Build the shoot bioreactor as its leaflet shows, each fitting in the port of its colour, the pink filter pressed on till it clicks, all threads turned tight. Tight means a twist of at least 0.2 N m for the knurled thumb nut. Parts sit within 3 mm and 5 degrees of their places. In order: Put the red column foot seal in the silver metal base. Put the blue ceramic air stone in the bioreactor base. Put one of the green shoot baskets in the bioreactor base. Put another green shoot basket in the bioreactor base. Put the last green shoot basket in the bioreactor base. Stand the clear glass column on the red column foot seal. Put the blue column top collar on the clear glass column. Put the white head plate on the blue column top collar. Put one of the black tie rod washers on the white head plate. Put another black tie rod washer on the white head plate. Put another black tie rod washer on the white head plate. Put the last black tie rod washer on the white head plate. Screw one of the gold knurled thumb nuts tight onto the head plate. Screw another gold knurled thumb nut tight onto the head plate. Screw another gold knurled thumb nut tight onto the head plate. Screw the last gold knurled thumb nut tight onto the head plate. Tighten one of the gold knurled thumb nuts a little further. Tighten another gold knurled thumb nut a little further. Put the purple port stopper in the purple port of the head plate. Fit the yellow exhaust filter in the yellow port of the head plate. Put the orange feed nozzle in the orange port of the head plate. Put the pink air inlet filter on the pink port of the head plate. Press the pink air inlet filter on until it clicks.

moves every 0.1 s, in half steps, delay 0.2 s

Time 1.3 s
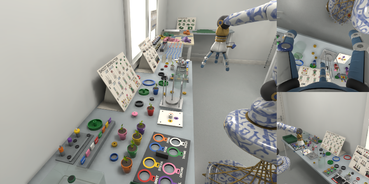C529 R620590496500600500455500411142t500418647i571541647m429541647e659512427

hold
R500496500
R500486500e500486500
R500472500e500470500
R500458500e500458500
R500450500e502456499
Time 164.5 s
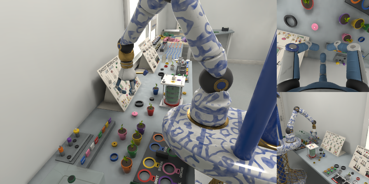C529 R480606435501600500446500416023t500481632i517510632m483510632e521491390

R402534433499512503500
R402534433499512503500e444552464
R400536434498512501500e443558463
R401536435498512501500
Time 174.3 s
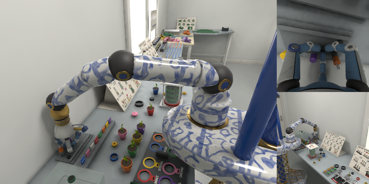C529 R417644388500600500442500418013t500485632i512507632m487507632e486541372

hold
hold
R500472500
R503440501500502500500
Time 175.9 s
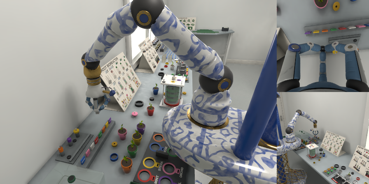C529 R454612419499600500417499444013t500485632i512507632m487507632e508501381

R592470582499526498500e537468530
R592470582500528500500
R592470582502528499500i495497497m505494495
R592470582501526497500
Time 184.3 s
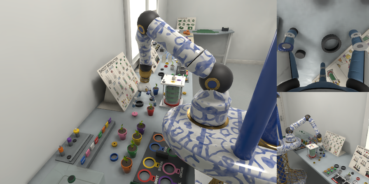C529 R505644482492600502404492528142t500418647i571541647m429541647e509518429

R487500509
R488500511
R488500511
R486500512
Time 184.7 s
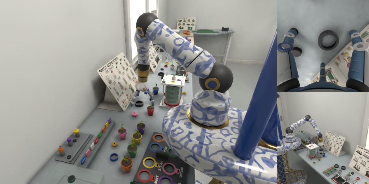C529 R502644485492600502404492528142t500418647i571541647m429541647e508520430

R485500510
R489500508
hold
hold
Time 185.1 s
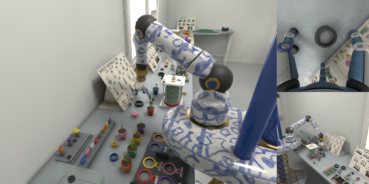C529 R499643487492600502404492528142t500418647i571541647m429541647e507522430

Rt500499500
hold
R500496500
R500492500
R500486500t500506500i495497500m505497500
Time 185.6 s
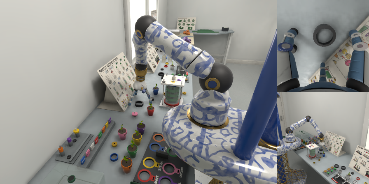C529 R498643487492600503404492528142t500417647i571541647m429541647e507522430

R500482500499500498500t500512500i490495500m510495500
R500480500t500512500i490495500m510495500
R502480499498500496500t500509499i491495499m509495499
R504482500t500506499i491495499m509495499
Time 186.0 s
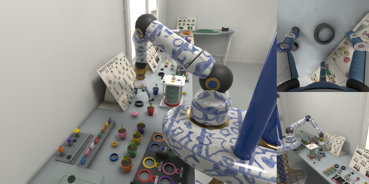C529 R498640487493600502404492528127t500428647i562536647m438536647e507520429

R504486500498500496500t500505500i491494500m509494500
R504492498t500506500i490494500m510494500
R505496497500500496500t500507500i489494500m510494500
R508500498500500496500t500508500i490494500m510494500
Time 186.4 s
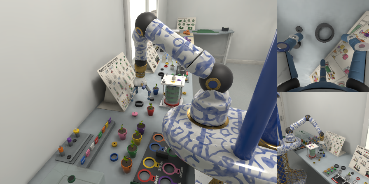C529 R499637487495600501404495528108t500435646i553530647m447531647e507519428

R508500498t500508500i490494499m510494499
R508500498498500496500t500508500i490494494m510494495
R510500497t500508500i490494491m510494491
R510500497498500496500t500509500i489494487m511494487
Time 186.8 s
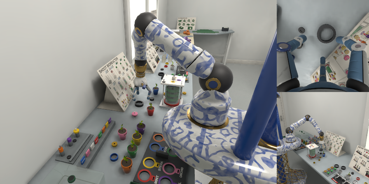C529 R501637487497600501404497528079t500446646i538522645m461522645e507519427

R510500497499502498500t500511497i489494491m511494491
R510500497499506498500t500512492i490494495m510494495
R512500496501508497500t500512489i491494499m509494498
R512500498499512498500t500512489i495497499m505497499
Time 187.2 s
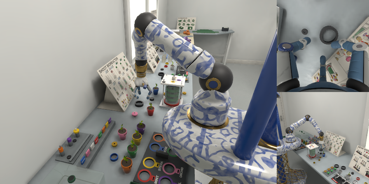C529 R503637486499600500405499530050t500459643i525515633m475515633e507519427

R512498498500516500500t500510494i495497500m505497500
R512500498500518500500t500508497m504498500
R513500495500520500500t500506499
R513500495500522500500t500505500
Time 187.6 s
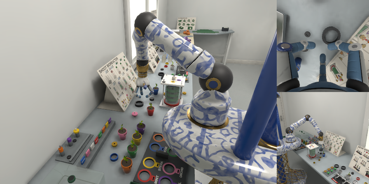C529 R505637486500600500408499539031t500473633i518510633m481511633e507519426

R512500496500524500500t500505500e493502492
R512500496499526498500t500503499i498499499m502499499
R512500496499528498500t500505497i493496496m506496496
R514500497500530500500t500501499i498499499m501499499
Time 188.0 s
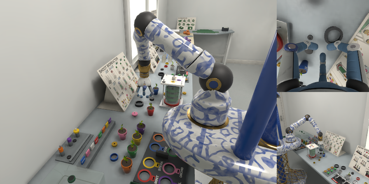C529 R508637485500600500416500555024t500479633i517510633m483510633e506519425

R514498497500530500500t500501501i501501501m498501501
R512498498500530500500
R512500496500530500500
R513500495500532500500
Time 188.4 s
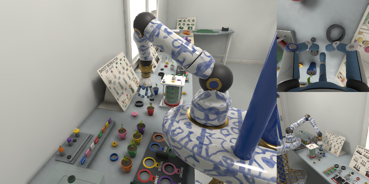C529 R511637484500600500430500571021t500480632i515509632m484509632e505519425

R512500496500532500500
R512500498498532501500i501500500e493506495
R512500498498532501500
R510500497500530500500
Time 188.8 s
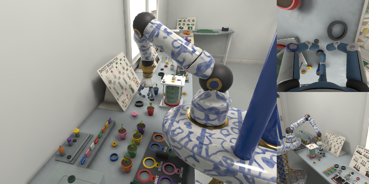C529 R513637483500600500448500586023t500480633i516510633m483509632e505519424

R510500497500530500500
R510502497499528498500
R510506497499526498500
R508508498500524500500
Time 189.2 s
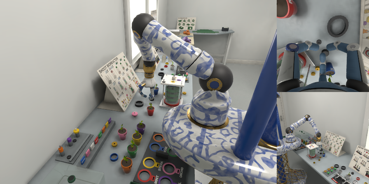C529 R515637483499600500466500594023t500480633i517509633m483509632e504520423

R508508498500524500500
R508508498500522500500
R505508497500518500500
R504508498500514500500
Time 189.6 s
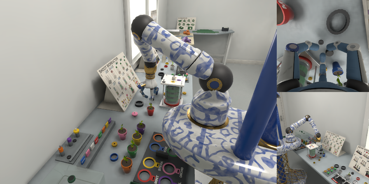C529 R517639482500600500485500599023t500480633i517509633m483509632e503522424

R504508498500512500500
R504508500500510500500
R503506501500508500500
hold
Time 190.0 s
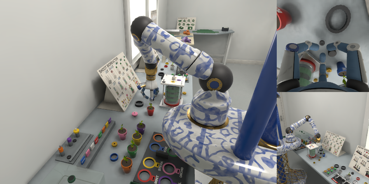C529 R518641482500600500494500600023t500480633i517509633m483509632e503523424

hold
hold
R501506497
R502514495
R503522496e494516506
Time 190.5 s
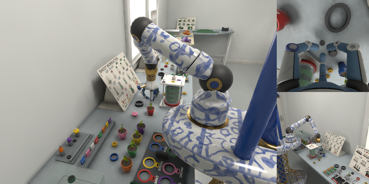C529 R518641482500600500496500600023t500480633i517509633m483509632e503523424

R502524499
R498524501
R500522500
R500520500
